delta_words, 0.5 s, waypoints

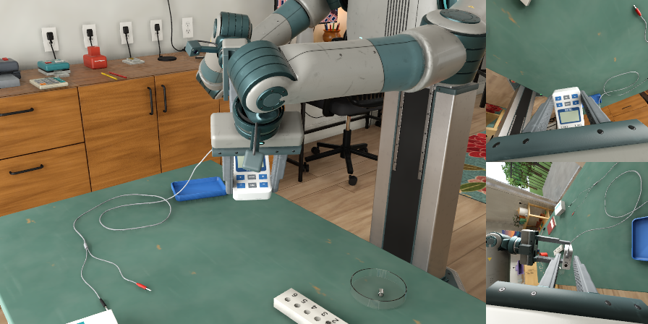R -10 268 844, 5 57 -82, -3 82 57, 32. L 13 337 744, -3 82 57, -100 0 -6, 64. Camera 444, 0 37 93, 100 1 0

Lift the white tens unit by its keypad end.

R right 2 down 16 near 22 L up 1 tipaway 0 close 14
